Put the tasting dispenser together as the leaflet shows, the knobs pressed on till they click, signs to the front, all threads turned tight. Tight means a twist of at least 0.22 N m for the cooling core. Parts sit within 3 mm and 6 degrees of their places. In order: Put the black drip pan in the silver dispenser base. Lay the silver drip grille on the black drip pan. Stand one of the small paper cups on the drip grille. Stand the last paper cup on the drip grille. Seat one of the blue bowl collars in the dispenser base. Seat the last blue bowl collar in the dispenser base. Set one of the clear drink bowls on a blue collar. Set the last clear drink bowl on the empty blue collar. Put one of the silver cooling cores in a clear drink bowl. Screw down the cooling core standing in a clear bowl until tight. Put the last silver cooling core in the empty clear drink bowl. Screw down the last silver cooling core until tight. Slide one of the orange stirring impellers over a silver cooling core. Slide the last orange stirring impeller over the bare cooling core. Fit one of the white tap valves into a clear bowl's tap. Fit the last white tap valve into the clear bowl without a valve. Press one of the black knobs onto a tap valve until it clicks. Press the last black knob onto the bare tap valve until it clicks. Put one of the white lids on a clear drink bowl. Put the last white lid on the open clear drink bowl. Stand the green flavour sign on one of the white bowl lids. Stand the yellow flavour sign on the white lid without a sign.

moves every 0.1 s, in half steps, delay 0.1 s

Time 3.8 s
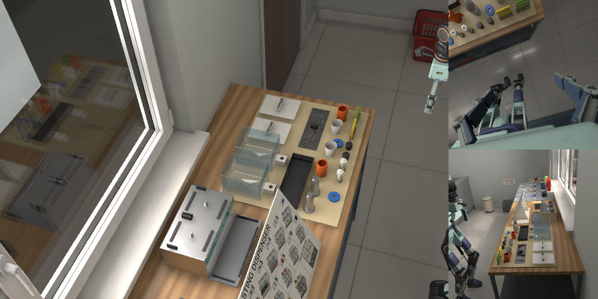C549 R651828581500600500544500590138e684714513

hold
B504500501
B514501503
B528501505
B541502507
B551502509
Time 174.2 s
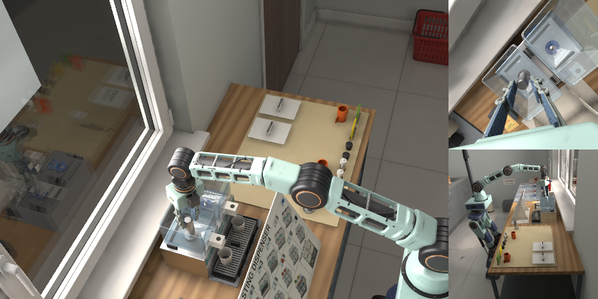C549 R441840478491600504579505562040e531767447

hold
hold
hold
R500502500500492500500e502502510
R500504500500482500500
R498504501503478501500
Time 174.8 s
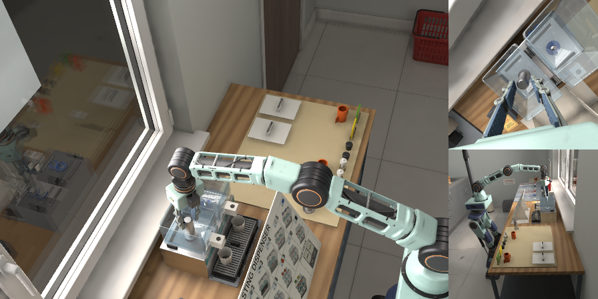C549 R441840477491600503576505565040e531767448

R499502498503474501500
R499502498503472501500
R500504500503472501500
R500506500503474501500
R500504500503474501500
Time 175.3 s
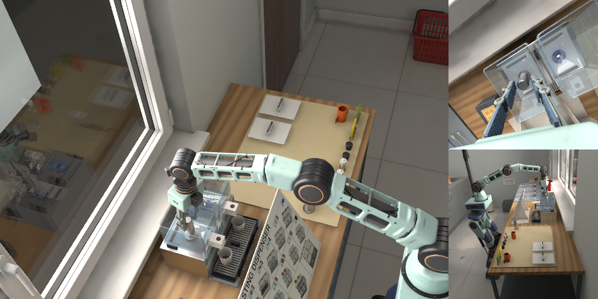C549 R441841477489599503557504582040e532766449

R500502500503474501500
R499504498502472499500
R499504498504472499500
R500504500504474500500
R500502500503480501500
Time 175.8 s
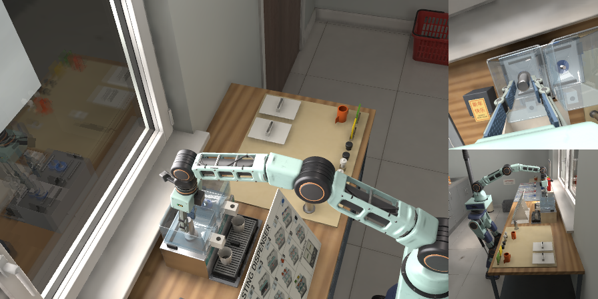C549 R441843477488599503534501594040e533765450

R500502500501484502500
R500504500500490500500
R500500500
hold
hold
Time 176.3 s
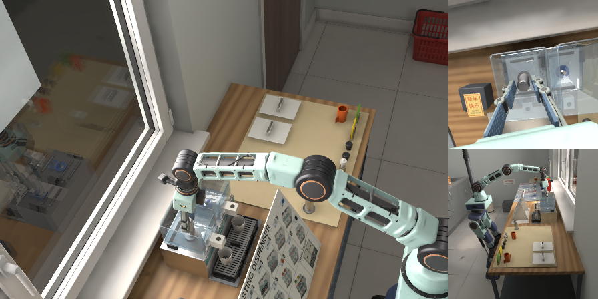C549 R441843477488599503525500597040e533764450

R500500500500500500460
hold
hold
hold
hold
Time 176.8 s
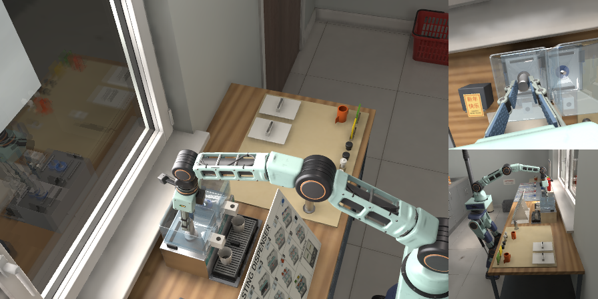C549 R441843477488599503525500597029e533764450

hold
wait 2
R499500498500508500500
R499500498500516500500
R501500497500522500500
R501500497501524502500
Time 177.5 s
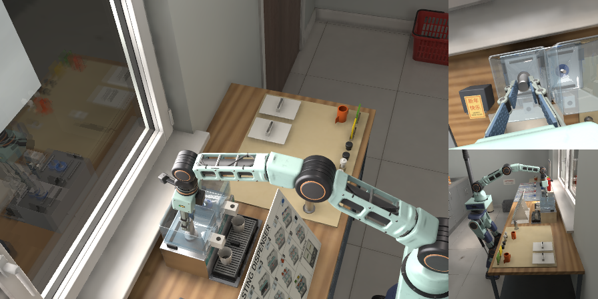C549 R441843477488599504530500596029e533764450

R501500497501522502500
R499500498500518500500
hold
hold
R499500498498512501500
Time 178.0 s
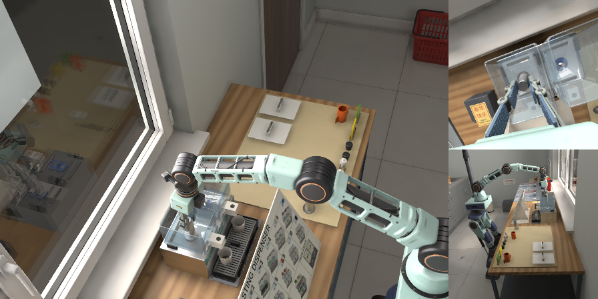C549 R441843477488599506544500590029e533763448

R499500498498520501500
R501500497500524500500
R501500497500526500500
R499500498499524498500
R499500498497520499500
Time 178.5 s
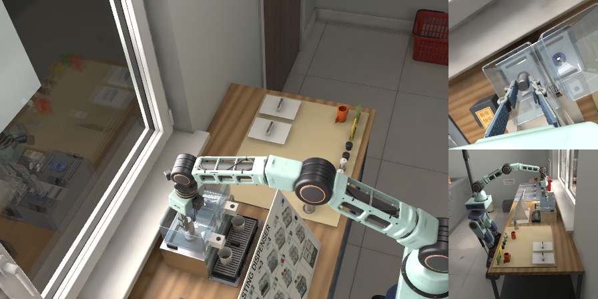C549 R441843477489599508557500582029e533763447

hold
hold
hold
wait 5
R499500498500502500510
R499500498500502500508
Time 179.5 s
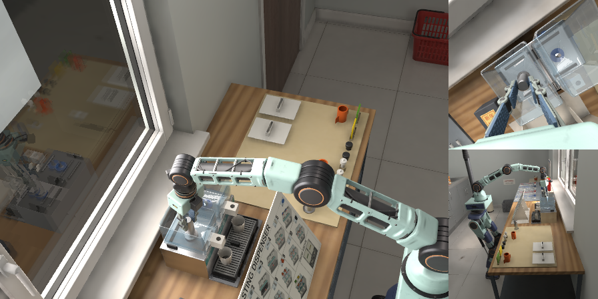C549 R441843477490599508564500577029e532765447

hold
hold
R501504504500496500500
R501510502500488500500
R498516501500482500500
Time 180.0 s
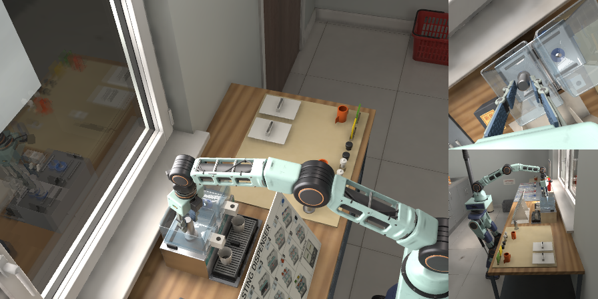C549 R441843477490599508563500578037e532765446

R498518501500480500500
R498518501499480498500
R500518500499480498500
R500520500499478498500
R499518503500478500500
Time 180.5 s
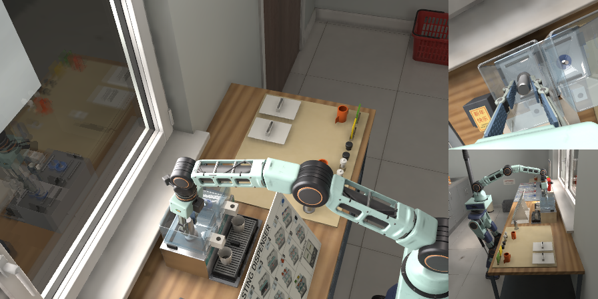C549 R441848477490599505547500588037e531767448

R499518503500480500500
R500518500499480498500
R497518499499480498500
R498520501500480500500
R500516500500480500500
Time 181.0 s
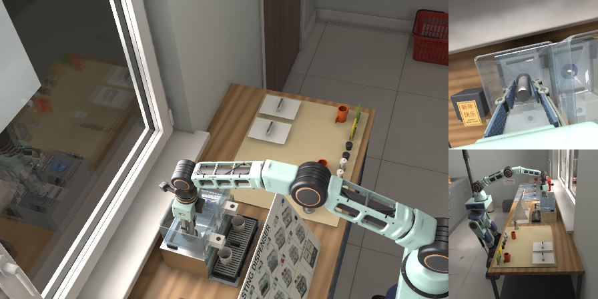C549 R440853477490599503528500596037e531770450

R500514500500482500500
R498510501500488500500
hold
hold
R500500500
hold
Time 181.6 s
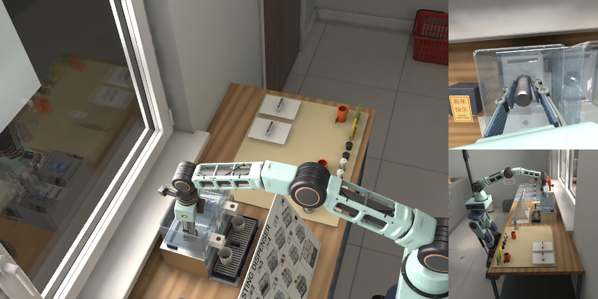C549 R440856477490599502517500599037e530772451

R500500500500500500463
R500500500
hold
hold
hold
hold
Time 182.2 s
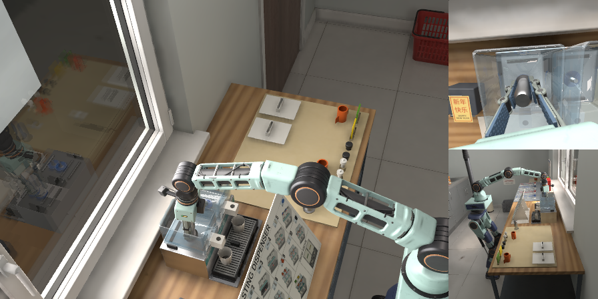C549 R440856477490599502517500599028e530772451

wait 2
R500504500
R500508500499500498500
R500514500
R502518499
R502522499
hold
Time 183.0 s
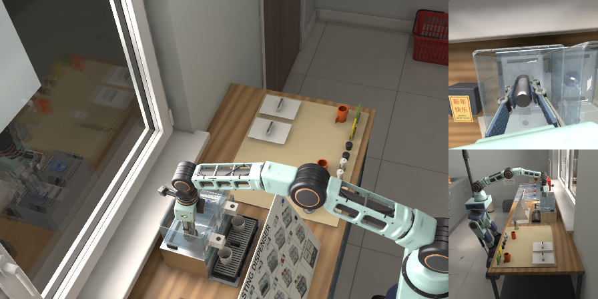C549 R440856477490599502517500599028e530773451

hold
R502522499499506498500
R502522499499514498500
R502522499499520498500
R502520499499522496500
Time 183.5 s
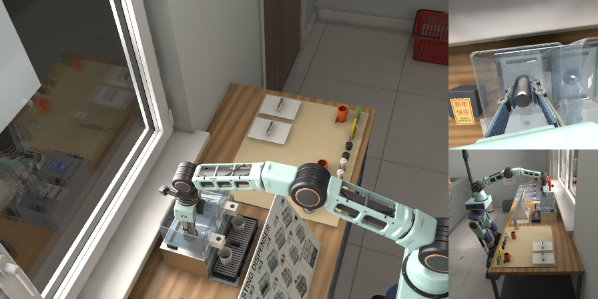C549 R440856477490599503523500597028e530773451

R502520499499520496500
R502518499499516498500
R502518499500510500500
hold
R500518500499504498500
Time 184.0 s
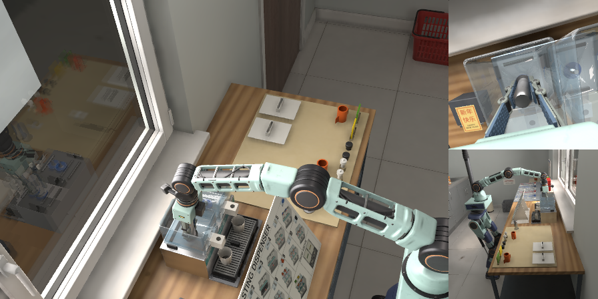C549 R440857477490599504535500594028e530773450

hold
hold
R500518500499510498500
R500518500499518498500
R500518500499522498500
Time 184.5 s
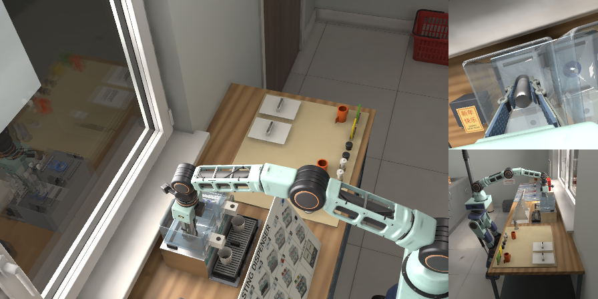C549 R440857477491600504538500593028e529773450

R502518499499524498500
R502518499500524500500
R502518499500518500500
R502518499499510498500
hold
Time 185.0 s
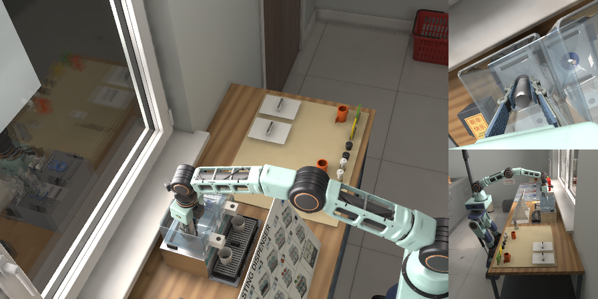C549 R440857477491599505552500585029e529773449

R500518500499504498500
hold
hold
R500524500499506498500
R502532499499508498500
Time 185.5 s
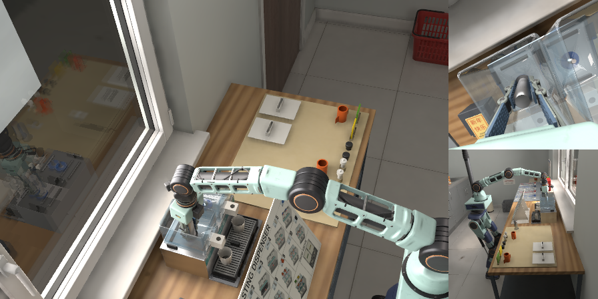C549 R440857477492600505553500585029e529774449

R502532499500516500500
R500534500499524498500
R500534500499524498500
R498532501499520498500
R498532501499514498500
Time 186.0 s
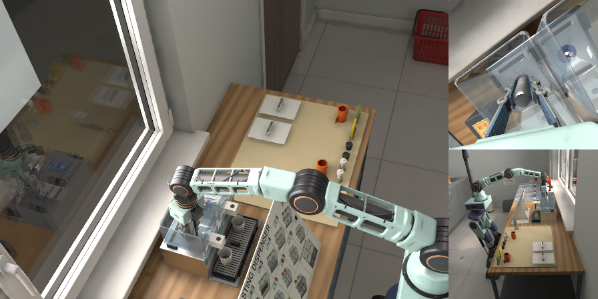C549 R441857477492600506565500576029e528774448

hold
hold
R498532501500512500500
R499532503500524500500
R499532503499530498500
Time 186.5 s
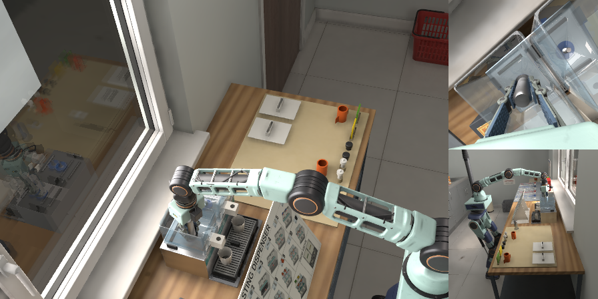C549 R441857477493600507571501570029e528775447

R500532500501530497500
R500532500501522497500
hold
hold
hold
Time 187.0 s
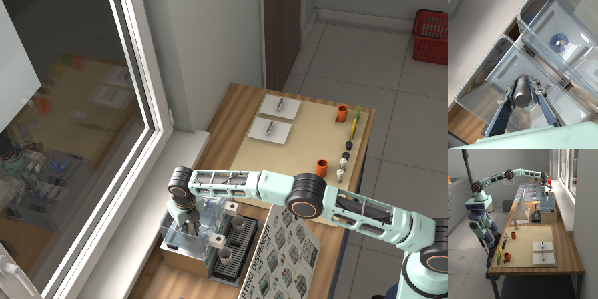C549 R441857477494600508582500558028e527777447

hold
hold
R500514500499502498511
R500500500
R500496500
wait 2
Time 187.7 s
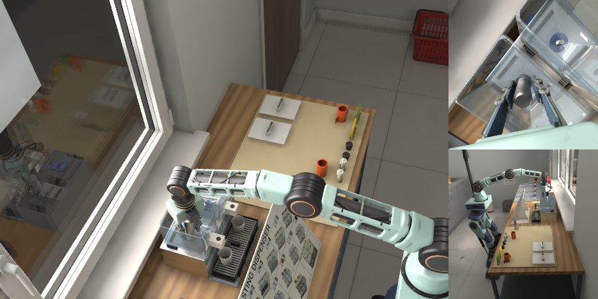C549 R441857477495600507582500557039e527776447

hold
hold
hold
R500482500500500500507
R500466500
R500458500
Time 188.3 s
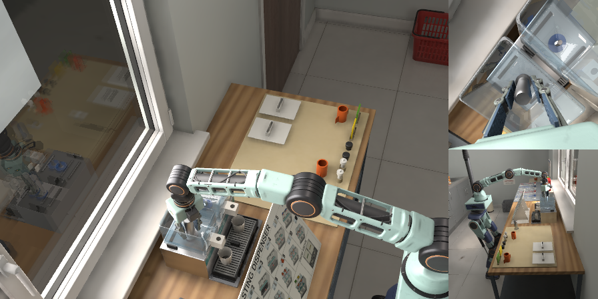C549 R441854477495600507582500557044e527776446

R500462500
R500464500
R500462500
R500462500
R500462500
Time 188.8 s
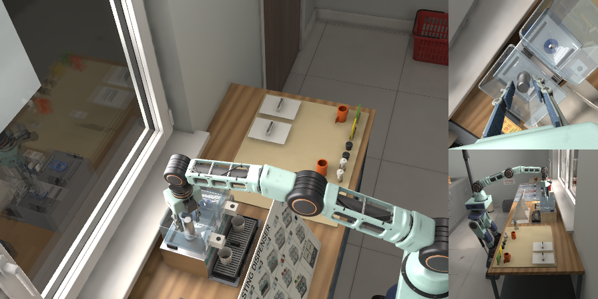C549 R441843477495600507582500557046e528774446

R500462500
R504462500
R520466507502498499500
R539464517503494501500
R564460527501488502500
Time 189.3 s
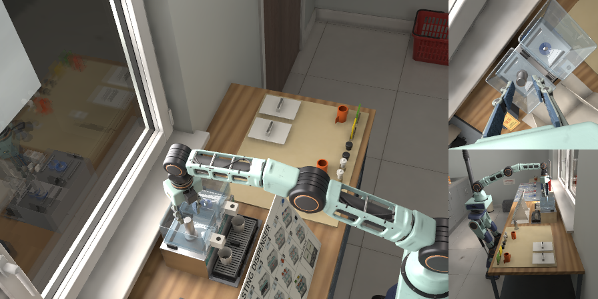C549 R443833479495600508582499558046e529770446

R583458532501486502500
R591458536501486502500
R593458535502484499500
R593458535502484499500
R593458537500484500500
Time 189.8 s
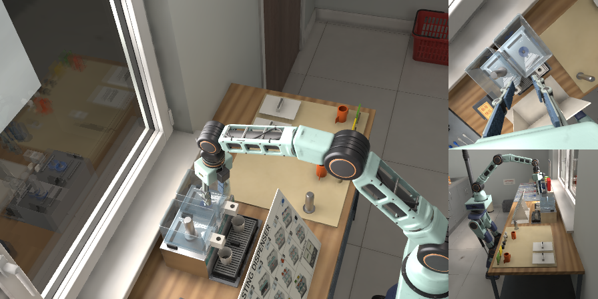C549 R466821488491599509573500569046e550739447

R593458537500486500500
R591460536502486499500
R591458536502484499500
R591458536499484498500
R590460538499486498500
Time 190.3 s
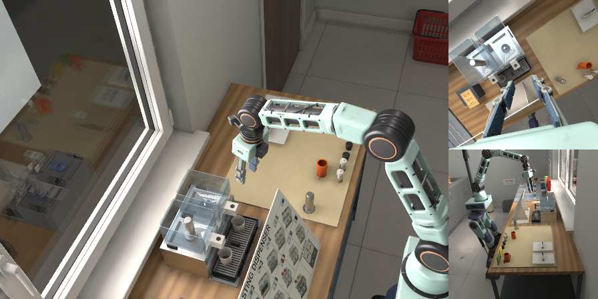C549 R492809498488599509562500579046e571724446

R590460538502486499500
R589458536500484500500
R591458536500484500500
R589460536500486500500
R591460536502486499500
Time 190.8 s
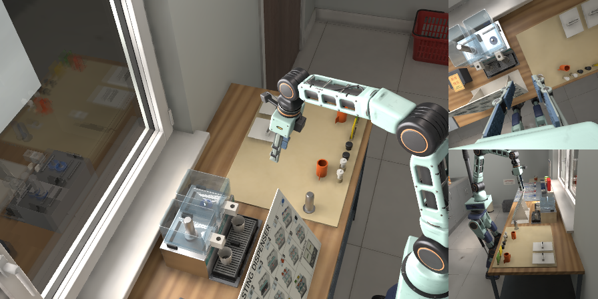C549 R517798508486599508549500587046e588716443

R593466537503484501500
R592480538501484502500
R574522531500488500500
R549568522500492500500
R523596510
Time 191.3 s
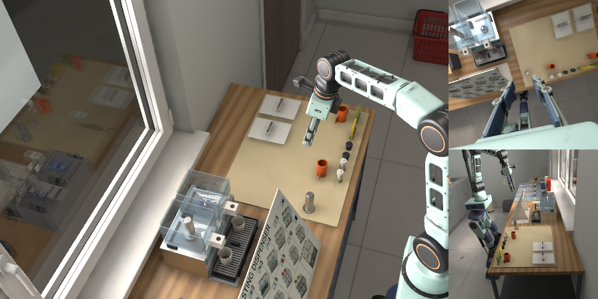C549 R540796517483598507537500593046e598713439

R508602503
R500608500
R498608501
R500604500
R502606499
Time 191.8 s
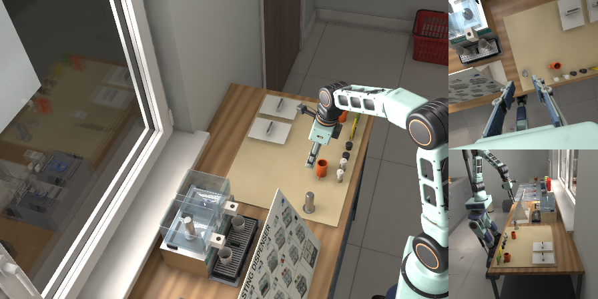C549 R542825518483598506537500593046e594716446

R500606500e479522551
R500606500
R500600500
R499592498
R500572500
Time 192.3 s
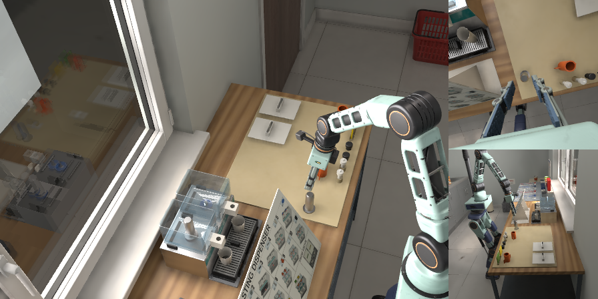C549 R542854518484598506537500593046e587722460

R500546500
R502522499
hold
R500500500
hold
hold
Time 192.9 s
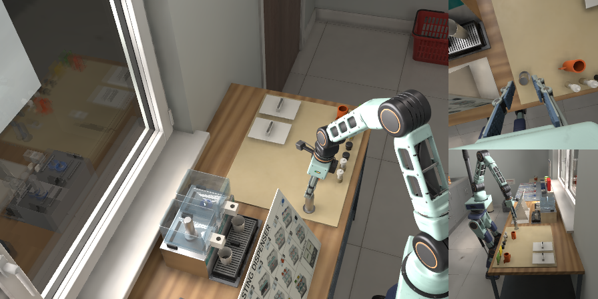C549 R542863518483598507537500593046e584727466

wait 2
R500518500499498498500
R500536500
R501546502
R501544502500498500500
R500534500
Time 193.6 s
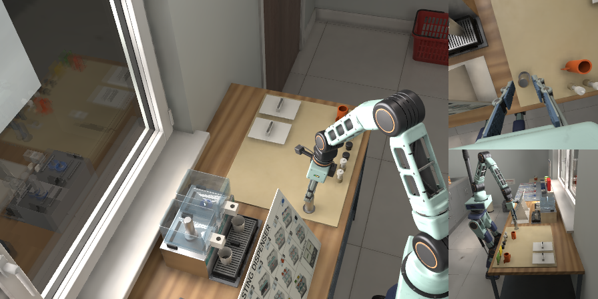C549 R542869518484599506536500593046e582730470

R500522500500500500500
R500510500
hold
hold
R500500500500500500460
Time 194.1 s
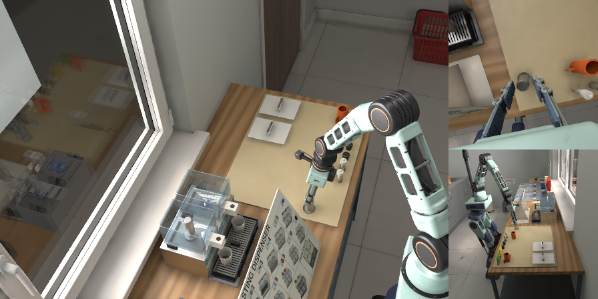C549 R542875518484599506535500594046e581734473

R500500500500500500460
R500500500500500500460
R502500499500500500467
hold
hold
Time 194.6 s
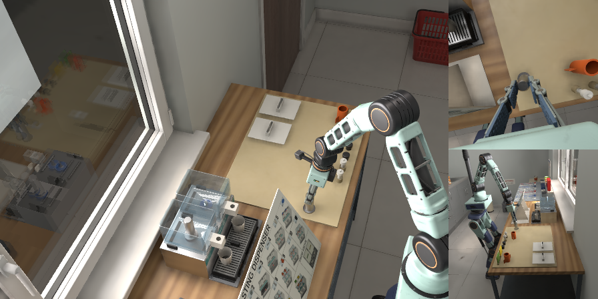C549 R542875518484599506535500594029e581733473

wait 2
R500478500
R500452500
R498422501
R498404501
R500394500
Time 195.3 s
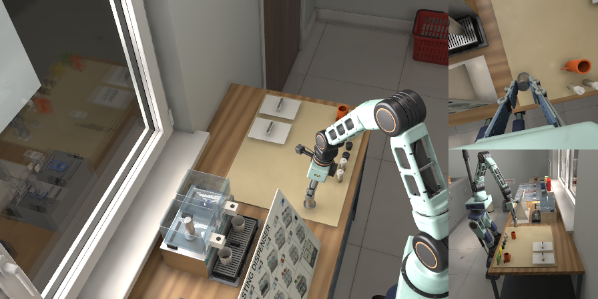C549 R542865518484599506535500594029e584728468

R500390500
R498390501
R498392501
R498392501
R494394500
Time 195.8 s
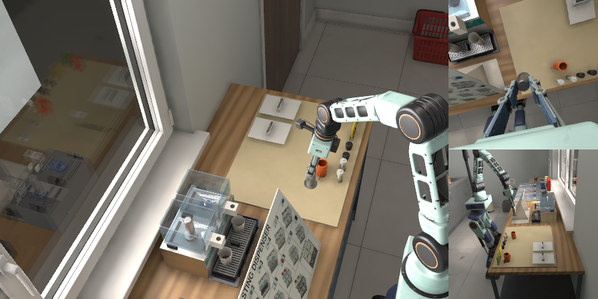C549 R542835518484599506535500594029e592718452

R470400494
R445418485
R418448476
R401480472
R394496470
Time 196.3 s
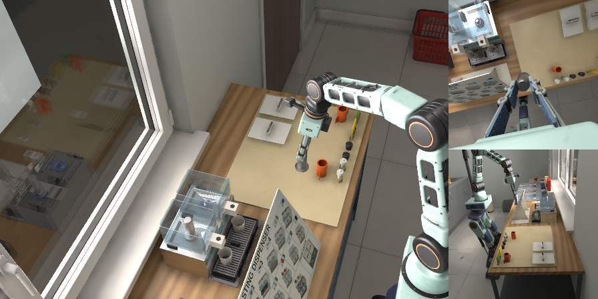C549 R531812515485599506535500594029e593715445

R394500470
R396500469
R401500472
R418502476
R440500482
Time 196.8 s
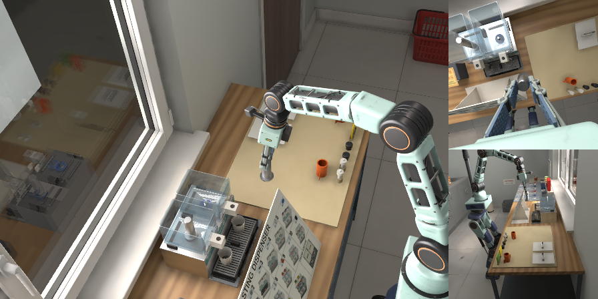C549 R502811507485599506535500594029e579721449

R469498491
hold
hold
hold
B500499500
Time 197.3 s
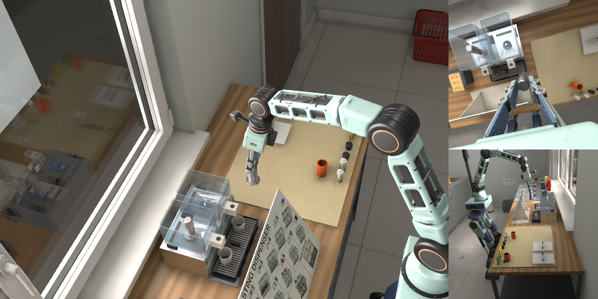C549 R494811504484599506535500594029e574723450

R500500500500502500500 B500495500
B500487500
B500479500
B500474500
B500472500
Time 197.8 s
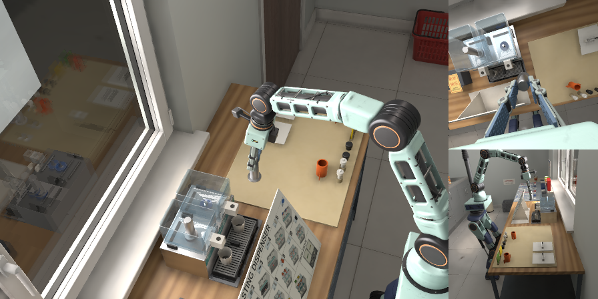C549 R496811509484599506536500593029e576723455

B500474500
B500479500
B500488500
hold
hold
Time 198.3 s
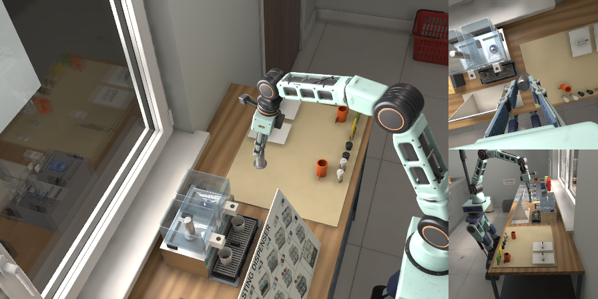C549 R500811521484599506536500593029e581723467

hold
hold
hold
R476500492
R447500484
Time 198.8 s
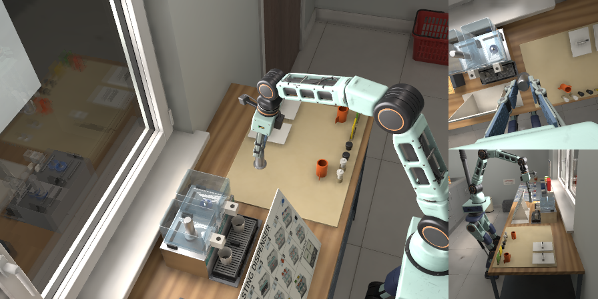C549 R500811521484599506536500593029e581723466

R425500477
R413500474
R408500473
R406500474
R406500472
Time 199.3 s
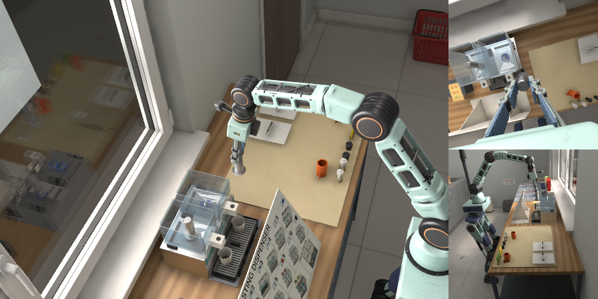C549 R480811515485599506536500593029e567732468

R406504474
R412522476
R423542478
R452566486501500504500
R478582493
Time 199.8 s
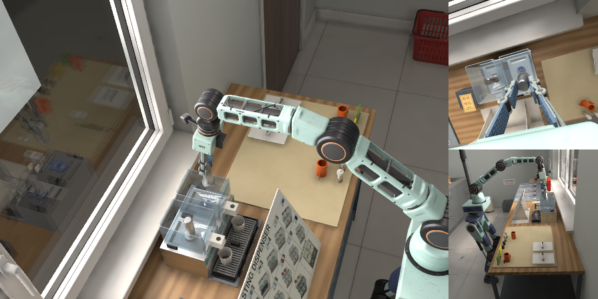C549 R456816508485599506536500593029e547753469

R493582498
R498570501
R501550502
R503532501
R502516499
